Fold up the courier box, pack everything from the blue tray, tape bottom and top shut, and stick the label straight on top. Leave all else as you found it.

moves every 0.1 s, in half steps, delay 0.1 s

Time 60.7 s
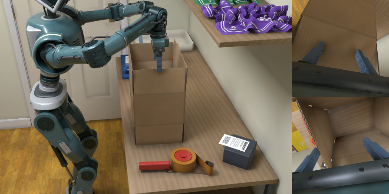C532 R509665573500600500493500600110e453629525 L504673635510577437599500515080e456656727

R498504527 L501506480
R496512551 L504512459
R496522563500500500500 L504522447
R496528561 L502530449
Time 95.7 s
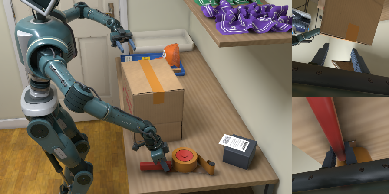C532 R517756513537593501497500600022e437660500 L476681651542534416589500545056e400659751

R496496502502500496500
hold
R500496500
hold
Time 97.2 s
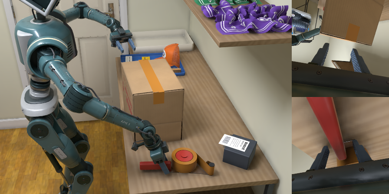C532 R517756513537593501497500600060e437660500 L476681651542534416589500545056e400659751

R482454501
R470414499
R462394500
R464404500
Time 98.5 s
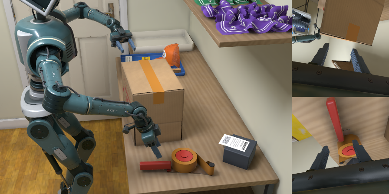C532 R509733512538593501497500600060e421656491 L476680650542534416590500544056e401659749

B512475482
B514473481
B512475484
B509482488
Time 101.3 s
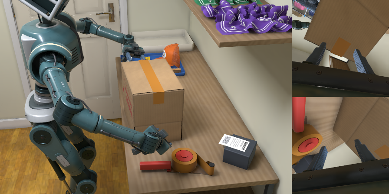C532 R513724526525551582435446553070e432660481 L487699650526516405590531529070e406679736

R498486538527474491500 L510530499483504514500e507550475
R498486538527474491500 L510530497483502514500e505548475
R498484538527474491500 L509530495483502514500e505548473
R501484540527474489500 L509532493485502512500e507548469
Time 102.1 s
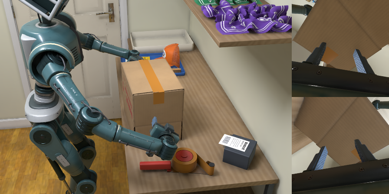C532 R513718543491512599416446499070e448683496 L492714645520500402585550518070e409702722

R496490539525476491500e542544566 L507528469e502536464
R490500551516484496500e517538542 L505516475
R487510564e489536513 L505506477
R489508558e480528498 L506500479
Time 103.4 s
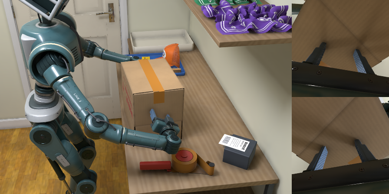C532 R510717558481500598415450484070e449694505 L493718637519500402585550517070e411707715

R496460515500498504500 L503458492499498506500
R496464515499498510500 L503462492497498512500
R496468517496498521500 L506468495497498523500
R494472521496498533500e496500496 L506470497494498533500
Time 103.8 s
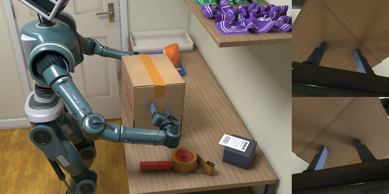C532 R510709559481501598419443485070e447693502 L493709638519500402581557515070e412704718

R495476525493498545500e496504500 L506476503491498545500
R493482527490498555500e496510504 L507482505490498555500e505492506
R493486529489498566500e496512504 L509488507489500566500e504496502
R493492531490498574500e497514508 L509494509486500574500e506498499
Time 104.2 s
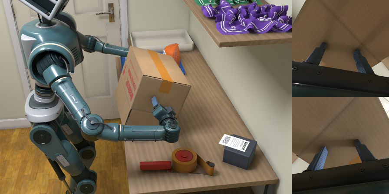C532 R510706561483502598446416492070e446694501 L494705641518499402554584509070e413702720

R494496535489500582500e499512508 L511502511487500584500e506500497
R494500537488500590500e499512510 L512508513486502590500e506500497
R494504539489500596500e500516514 L510510515487502596500e508500497
R494504539491500600500e502516514 L510512515487502600500e508498497
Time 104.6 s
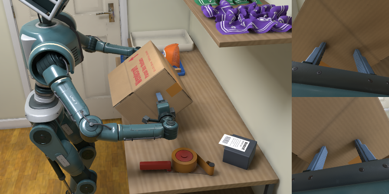C532 R510706565484503599497400502070e445695502 L496706645517498401504600499070e414702720

R495506541492502602500e501512510 L508516515488504604500e510498497
R495508541490502604500e501514512 L508518513486504604500e511500495
R497512541492502606500e502516514 L508522513488506604500e511502491
R499514540492504604500e500518518 L506524513490506604500e515500492
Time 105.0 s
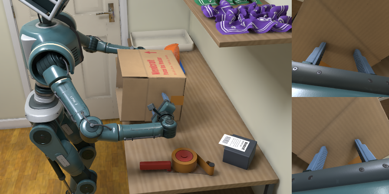C532 R510710571485503599571431513070e445697503 L499709652516498401429570487070e415702719

R500516538493506599500 L505526511489508600500e515502488
R500518538493506595500e498516514 L503526510491508594500e517500490
R500522536494506589500e498520516 L503528508490508588500e519504486
R500524534495506581500 L503528506491508582500e519502486
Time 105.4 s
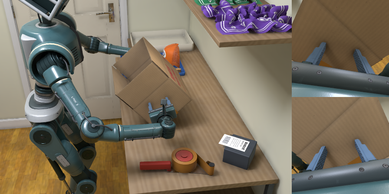C532 R510714576486502599599491514070e445699506 L500714657515499401402509485071e418702717

R501528530496506571500e498518516 L500530502492510571500e520502484
R501530528495506563500e496520519 L500530500493508561500e520508480
R501532526496506553500 L500532498494508551500e518510478
R501530522497506543500 L497530494495508541500
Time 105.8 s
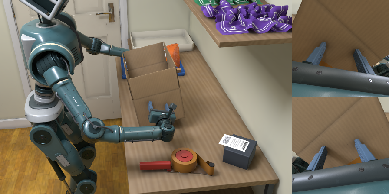C532 R509720580487501599592536512070e445702509 L501721661513500401408463488071e421703714

R502524520499504528500 L497522492497506529500
R502518518500504518500 L497514488498506516500
R502520516499504508500 L496518486
R501528512 L496524484498506502500
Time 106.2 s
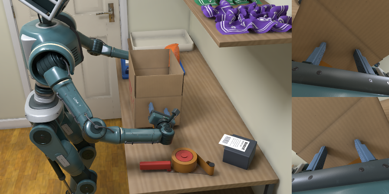C532 R509725581488500599586549511070e446704511 L502725662512501401414450489071e422704712

R501530512 L496526484
R502528514 L496526484
R504520514 L496522484
hold
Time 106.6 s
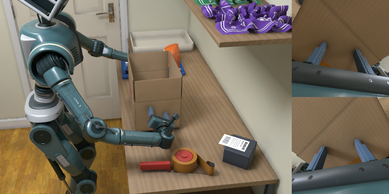C532 R509729580488499599586550511070e446705513 L502728662512500401413451489069e424705710

R504504518 L494514487
R504502518
R506502513 L495512491
R507502495 L493512509
R509500477499504494500 L491508527502506500500
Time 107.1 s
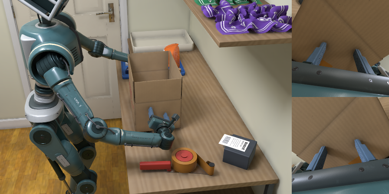C532 R509730580487499599586550511070e446705513 L502729662512500401413451490070e424705710

R504486467498500466500 L490488535509506469500
R499472470499494436500 L483474528515508438500
R495464474499492420500 L480470520517510422500
R496464478499490418500 L482472522517510420500e483484526
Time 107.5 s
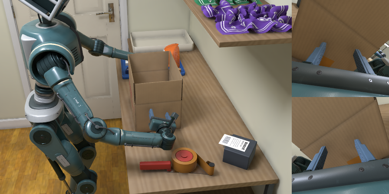C532 R510726575486504599597521513070e446703510 L499727667508504400403478492070e422703713

R496464478499490418500 L484472522519510419500
R497462478498490416500e493480473 L486470520519510419500
R497464478498490416500 L484470520517510418500
R496464478498488416500 L486470522517510418500
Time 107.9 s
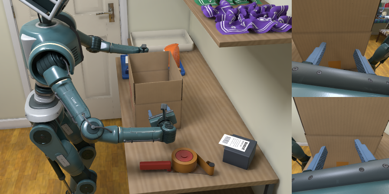C532 R509718570485514598591463520070e444699504 L496721672505514401407536500070e418700719

R494464481499488418500 L486472522517510420500
R494462481497488420500 L485470524521512421500
R489460477484484429500 L478466535531516436500
R485456472465478444500 L471458546545520453500
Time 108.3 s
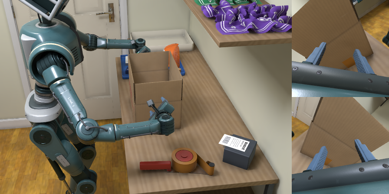C532 R508712566487523597558423526070e441697501 L493716676508522403437577513070e413699722

R478450468445474458500 L461448561561524471500e482422556
R472448465432474470500 L454444574573524484500
R469446461426476472500 L451440584579522491500
R469444457424476472500 L452440586580522493500
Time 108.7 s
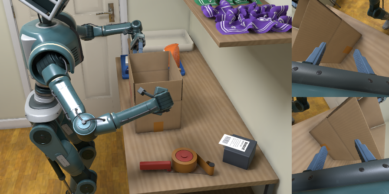C532 R504702560484559579524424561070e443685494 L485706688503558419462576553070e409685733

R471442457424476472500e532430496 L454438588580522493500
R473438457425476474500e532416496 L454436590580522493500e492424521
R473436455425476474500e528406499 L456430592579522491500e482414522
R475438457431476476500e520410502 L457432585576522491500e482424516
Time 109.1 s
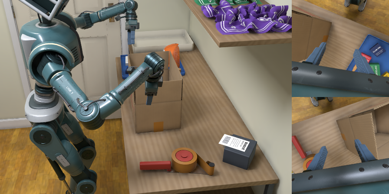C532 R498688550492596527495473596070e450665492 L474691709499596472478527594070e406664740

R485458472456484485500e510442503 L474456553548514497500e485454510
R495484491483494494500 L490484519518506500500
hold
hold
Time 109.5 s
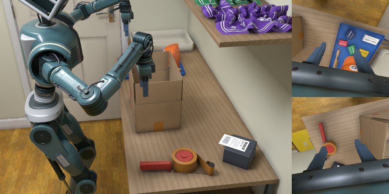C532 R495681545500600499485501599070e451657492 L469683718500600500487500599070e404658741

hold
hold
L502502500
R500500502
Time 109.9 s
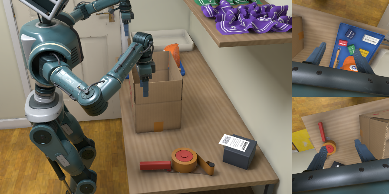C532 R495681545500600500485500599070e451657492 L469683718500600500487500599070e404658741

L502500500
hold
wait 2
B500502497
B499506487
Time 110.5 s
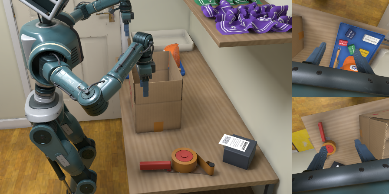C532 R495681545500600500485500599070e451658492 L469684718500600500487500599070e404659741

B499513472
B498520458
B498526446
B498530436
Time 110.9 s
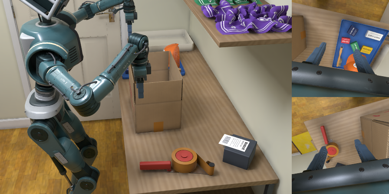C532 R487681541500600500494500600070e437658492 L477684715500600500496500600070e417659745

B498533428
B498535424
B498535423
B498534426
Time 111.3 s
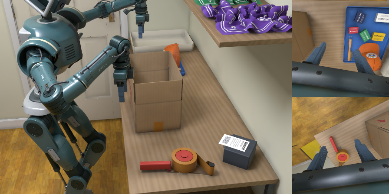C532 R469681534500600500515500599070e408657497 L496684707500600500517500599070e444659748

B498532432
B498528440
B499523450
B499517463
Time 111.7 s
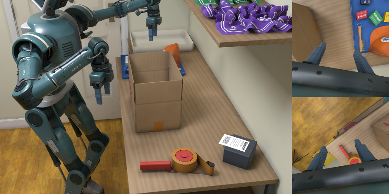C532 R451681532500600500533500594070e386658506 L510684696500600500535500594070e466659746

B499510478
hold
hold
hold
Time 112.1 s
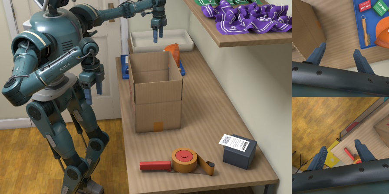C532 R446681532500600500539500592070e381658509 L514684692500600500541500591070e471659746

hold
hold
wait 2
E504501
E523506
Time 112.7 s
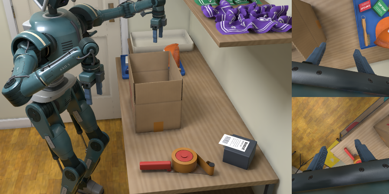C532 R446681531500600500538500592070e382657509 L514684692500600500540500591070e470659746

E555514
E588522
E610527
E614528
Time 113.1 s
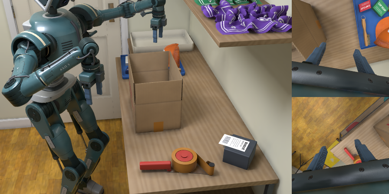C532 R446681531500600500538500592070e382657509 L514684692500600500540500591070e470659746

E597523
E564515
hold
hold
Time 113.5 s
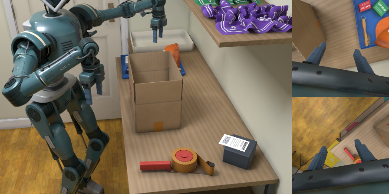C532 R446681531500600500538500592070e382657509 L514684692500600500540500591070e470659746

hold
hold
hold
hold
L481522536500514500489
